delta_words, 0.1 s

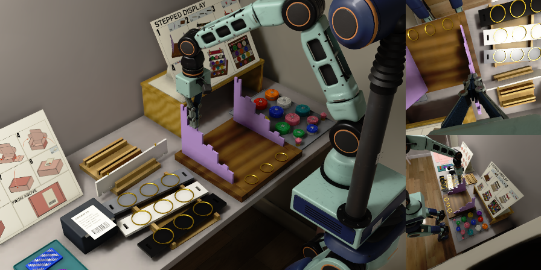R -36 1017 1402, 1 100 -1, -70 0 -72, 0. Base. Camera 1206, -1 61 79, 100 1 0

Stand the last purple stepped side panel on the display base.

R right 2 down 17 near 1 tipnear 1 tipright 1
